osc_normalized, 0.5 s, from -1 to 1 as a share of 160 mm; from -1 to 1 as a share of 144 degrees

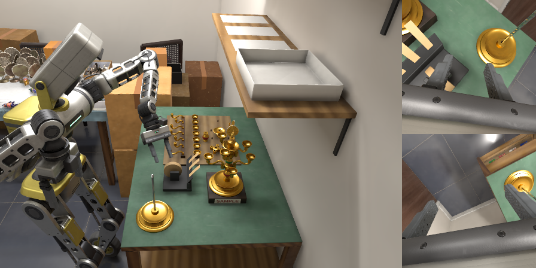R 280 -319 348, 0 0 -100, 0 100 0, 110. L 428 71 171, 47 -48 -74, -71 -70 0, 52. Base. Camera 735 -818 966, -14 80 -58, 98 21 5

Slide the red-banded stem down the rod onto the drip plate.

[0.000, 0.000, 0.000, 0.000, 0.000, 0.000, -1.00, 0.198, 0.701, 0.102, -0.003, -0.002, 0.113, 0.05, 0.000, 0.000, 0.000]
